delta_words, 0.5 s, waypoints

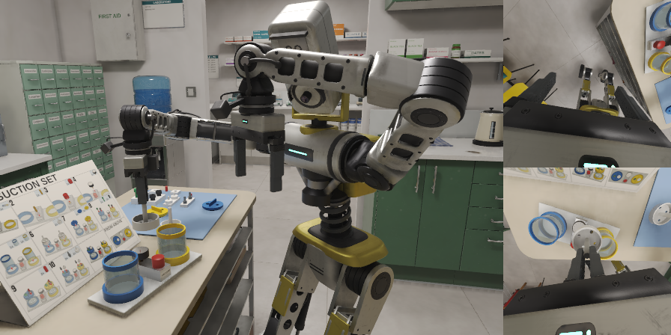R -284 307 881, 0 100 1, -5 -1 100, 11. L 8 188 651, 0 100 0, -53 0 84, 110. Base. Camera 520, 0 25 97, 100 1 0

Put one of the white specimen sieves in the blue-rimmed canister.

R left 28 down 6 near 108 tipaway 0 close 10 L left 1 tipaway 0 B500500500
